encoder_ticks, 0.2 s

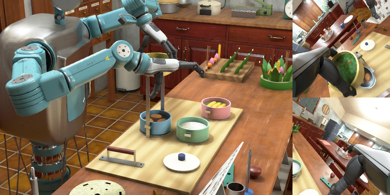R joints 100 71 -75 120 62 -47 50, 568 -239 285, 38 29 -88, 88 18 44, 96, tips 15 -36 106, 21 130 107, 4 131 108. L joints 116 20 -75 112 79 -96 77, 448 13 293, -7 2 -100, -97 24 7, 96, tips 16 16 120, 21 -116 117, 4 -114 120. Torso joints 241. Base. Camera 726 -1499 749, -19 91 -36, 98 20 0
3182,2858,1198,3416,2758,1515,2619,96,15,-36,106,21,130,107,4,131,108,3371,2281,1192,3325,2947,952,2923,96,16,16,120,21,-116,117,4,-114,120,241,0,0,2048

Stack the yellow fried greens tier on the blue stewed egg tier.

3181,2859,1198,3417,2757,1516,2620,96,15,-36,106,21,129,107,4,130,109,3365,2284,1189,3332,2939,955,2927,96,16,2,124,20,-108,120,4,-108,121,241,0,0,2048
